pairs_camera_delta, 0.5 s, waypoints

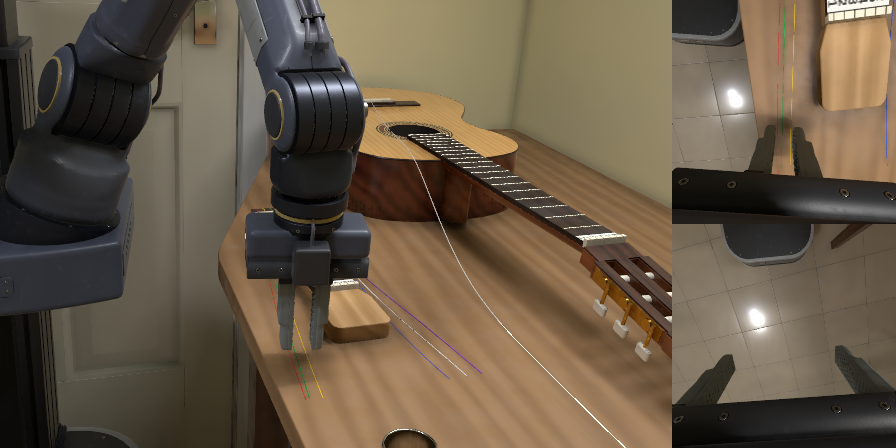R -372 -76 599, -6 93 36, 98 0 18, 110. L -34 107 782, -7 91 41, 99 0 16, 18. Camera 1174, 6 -93 -36

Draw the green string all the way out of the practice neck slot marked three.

R: position x=+0 y=+0 z=+0 rotation rx=-0.1 ry=+0.0 rz=-0.1 | L: position x=-8 y=-101 z=+2 grip=+52
